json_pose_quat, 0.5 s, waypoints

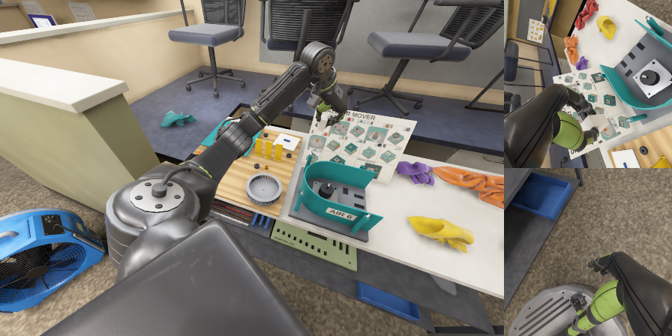R 141 -260 500, 16 70 -69, 54 -65 -53, 96, tips 15 -12 123, 21 106 124, 4 106 125, -13 107 122, -28 104 102. L 606 310 1104, 27 35 -90, -59 80 13, 17, tips 15 -29 124, 23 -62 126, 7 -61 125, -10 -43 56, -22 -42 51. Base. Head 50 47. Camera 72 62 1424, 44 53 -73, 77 -64 0
{"right": {"position": [0.141, -0.260, 0.500], "rotation": [0.346, -0.890, -0.235, -0.182], "gripper": 0.096, "thumb": [0.015, -0.012, 0.123], "index": [0.021, 0.106, 0.124], "middle": [0.004, 0.106, 0.125], "ring": [-0.013, 0.107, 0.122], "little": [-0.028, 0.104, 0.102]}, "left": {"position": [0.606, 0.310, 1.104], "rotation": [0.186, -0.290, 0.930, 0.130], "gripper": 0.017, "thumb": [0.015, -0.029, 0.124], "index": [0.023, -0.062, 0.126], "middle": [0.007, -0.061, 0.125], "ring": [-0.010, -0.043, 0.056], "little": [-0.022, -0.042, 0.051]}, "base": [0.000, 0.000, 0.000], "head": [0.877, 0.813]}

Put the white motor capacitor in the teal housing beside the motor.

{"left": {"position": [0.658, 0.197, 0.942], "rotation": [0.193, -0.254, 0.940, 0.118], "gripper": 0.003, "thumb": [0.016, -0.046, 0.119], "index": [0.022, -0.052, 0.123], "middle": [0.006, -0.052, 0.121], "ring": [-0.011, -0.043, 0.055]}}
